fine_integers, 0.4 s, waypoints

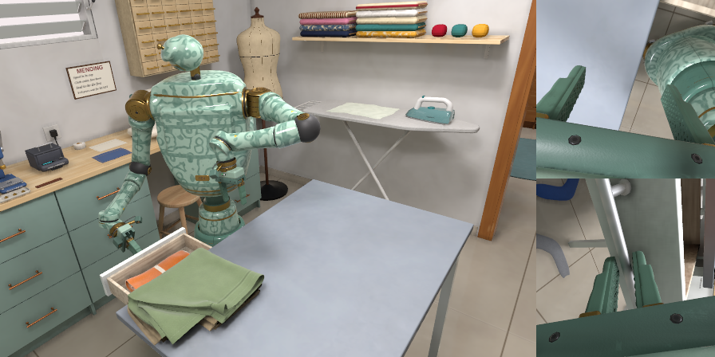R 376 -212 747, 48 74 -47, 26 39 88, 16. L 315 165 962, 7 12 -99, -53 -84 -14, 80. Base. Camera 1455 448 1598, -89 -12 -43, -11 99 -5
37557,-21173,74743,7053,23669,14266,1609,31474,16512,96169,-28877,8296,-550,7995,0,0,0

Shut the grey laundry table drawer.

37628,-21209,74715,7057,23669,14261,679,31490,16463,96201,-28877,8295,-549,7995,10,-8,-8
